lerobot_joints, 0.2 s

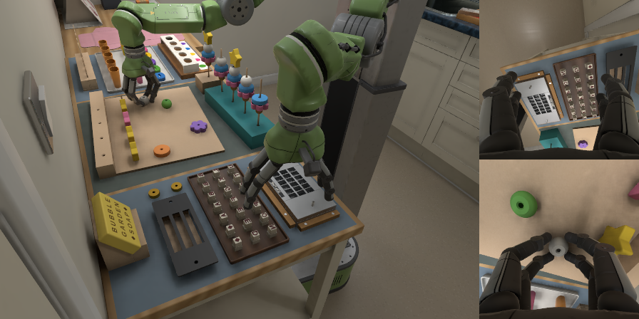R joints 2 6 33 54 143 114 116, 540 -216 27, 0 0 -100, 91 41 0, 18, tips 19 -18 146, 18 16 145, -18 16 145, -18 -17 145. L joints 40 -33 75 67 125 141 -106, 347 424 148, 0 0 -100, 98 -18 0, 126, tips 18 74 147, 18 -74 147, -18 -74 147, -18 74 147. Torso joints 848. Base. Camera 581 799 576, -27 -72 -64, -94 34 2
{"right_j1.pos": 2.3, "right_j2.pos": 5.8, "right_j3.pos": 33.5, "right_j4.pos": 53.9, "right_j5.pos": 142.5, "right_j6.pos": 113.7, "right_j7.pos": 115.8, "right_grip.pos": 15, "right_thumb_x.pos": 18.5, "right_thumb_y.pos": -18.2, "right_thumb_z.pos": 145.8, "right_index_x.pos": 18.4, "right_index_y.pos": 16.3, "right_index_z.pos": 145.4, "right_middle_x.pos": -18.4, "right_middle_y.pos": 16.0, "right_middle_z.pos": 145.3, "right_ring_x.pos": -18.4, "right_ring_y.pos": -16.6, "right_ring_z.pos": 145.3, "left_j1.pos": 40.5, "left_j2.pos": -32.7, "left_j3.pos": 75.1, "left_j4.pos": 67.1, "left_j5.pos": 125.2, "left_j6.pos": 141.2, "left_j7.pos": -105.9, "left_grip.pos": 100, "left_thumb_x.pos": 18.4, "left_thumb_y.pos": 74.0, "left_thumb_z.pos": 146.6, "left_index_x.pos": 18.4, "left_index_y.pos": -74.1, "left_index_z.pos": 146.5, "left_middle_x.pos": -18.4, "left_middle_y.pos": -74.1, "left_middle_z.pos": 146.5, "left_ring_x.pos": -18.4, "left_ring_y.pos": 74.1, "left_ring_z.pos": 146.5, "t1.pos": 847.5, "forward.pos": 0.0, "left.pos": 0.0, "turn_left.pos": 0.0}

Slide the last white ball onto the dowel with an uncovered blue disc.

{"right_j1.pos": 2.3, "right_j2.pos": 6.1, "right_j3.pos": 33.1, "right_j4.pos": 53.7, "right_j5.pos": 142.7, "right_j6.pos": 113.3, "right_j7.pos": 116.1, "right_grip.pos": 11, "right_thumb_x.pos": 18.5, "right_thumb_y.pos": -15.4, "right_thumb_z.pos": 147.2, "right_index_x.pos": 18.4, "right_index_y.pos": 14.1, "right_index_z.pos": 146.9, "right_middle_x.pos": -18.4, "right_middle_y.pos": 13.7, "right_middle_z.pos": 146.7, "right_ring_x.pos": -18.4, "right_ring_y.pos": -15.2, "right_ring_z.pos": 146.4, "left_j1.pos": 40.5, "left_j2.pos": -32.7, "left_j3.pos": 75.1, "left_j4.pos": 67.1, "left_j5.pos": 125.2, "left_j6.pos": 141.2, "left_j7.pos": -105.9, "left_grip.pos": 100, "left_thumb_x.pos": 18.4, "left_thumb_y.pos": 74.0, "left_thumb_z.pos": 146.6, "left_index_x.pos": 18.4, "left_index_y.pos": -74.1, "left_index_z.pos": 146.5, "left_middle_x.pos": -18.4, "left_middle_y.pos": -74.1, "left_middle_z.pos": 146.5, "left_ring_x.pos": -18.4, "left_ring_y.pos": 74.1, "left_ring_z.pos": 146.5, "t1.pos": 847.5, "forward.pos": 0.0, "left.pos": 0.0, "turn_left.pos": 0.0}
